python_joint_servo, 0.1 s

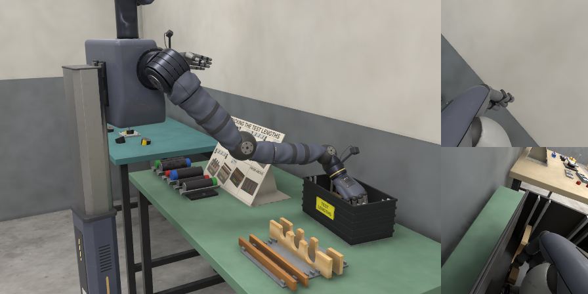R joints 37 15 11 43 -34 -67 104, 617 -532 50, 32 -9 -94, -26 -97 0, 10, tips 15 30 124, 15 64 126, 7 45 63, -10 43 56, -22 41 51. L joints 20 35 13 132 38 -72 92, 548 286 510, 68 -69 -24, -72 -70 -1, 96, tips 15 12 123, 21 -106 124, 4 -106 125, -13 -107 122, -28 -104 102. Torso joints 878. Base. Camera -541 -1343 637, 56 79 -26, 81 -58 -1
right.servo_j([0.650, 0.261, 0.183, 0.757, -0.600, -1.170, 1.818])
right.gripper.move(0.010)
right.move_thumb(0.015, 0.030, 0.124)
right.move_index(0.015, 0.064, 0.126)
right.move_middle(0.007, 0.045, 0.063)
right.move_ring(-0.010, 0.043, 0.056)
right.move_little(-0.022, 0.041, 0.051)
left.servo_j([0.352, 0.605, 0.222, 2.305, 0.657, -1.248, 1.609])
left.gripper.move(0.096)
left.move_thumb(0.015, 0.012, 0.123)
left.move_index(0.021, -0.106, 0.124)
left.move_middle(0.004, -0.106, 0.125)
left.move_ring(-0.013, -0.107, 0.122)
left.move_little(-0.028, -0.104, 0.102)
torso.move(0.878)
base.move(0.000, 0.000, 0.000)

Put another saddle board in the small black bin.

right.servo_j([0.649, 0.260, 0.184, 0.765, -0.599, -1.175, 1.814])
right.gripper.move(0.000)
right.move_thumb(0.016, 0.034, 0.123)
right.move_index(0.016, 0.060, 0.125)
right.move_little(-0.021, 0.041, 0.052)
base.move(0.000, 0.000, 0.001)
